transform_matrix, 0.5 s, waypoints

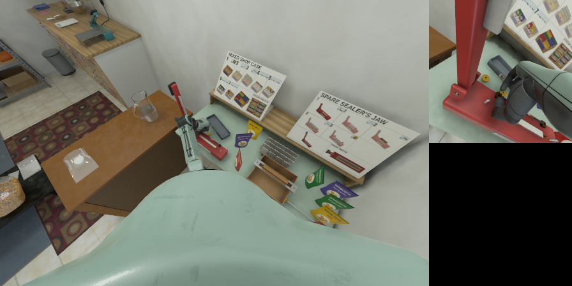R 698 17 813, 0 0 -100, 66 -75 0, 12, tips 23 34 127, 24 75 130, 8 54 76, -13 52 68. Camera 97 -8 1645, 51 -6 -86, -12 -99 0
matrix: 0.748 0.664 -0.002 0.698 0.664 -0.748 0.004 0.017 0.001 -0.004 -1.000 0.813; gripper: 0.012; thumb: 0.023 0.034 0.127; index: 0.024 0.075 0.130; middle: 0.008 0.054 0.076; ring: -0.013 0.052 0.068

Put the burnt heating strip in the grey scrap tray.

matrix: 0.747 0.665 -0.002 0.695 0.665 -0.747 -0.002 0.017 -0.003 0.000 -1.000 0.826; gripper: 0.016; thumb: 0.022 0.031 0.129; index: 0.023 0.075 0.130; middle: 0.008 0.054 0.078; ring: -0.013 0.051 0.070
